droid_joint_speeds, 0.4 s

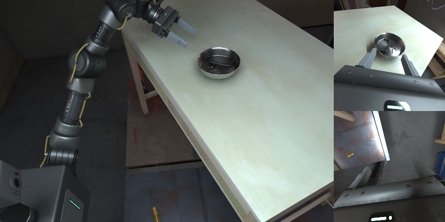R joints -13 147 30 105 -76 54 135, 417 -387 1469, 0 0 -100, 0 -100 0, 110. L joints 153 36 -137 30 -66 65 -101, 604 499 1729, 77 -43 -46, -48 -88 2, 70. Torso joints 936. Camera 515 -239 2244, -2 63 -78, 99 -8 -9

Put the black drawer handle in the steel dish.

done
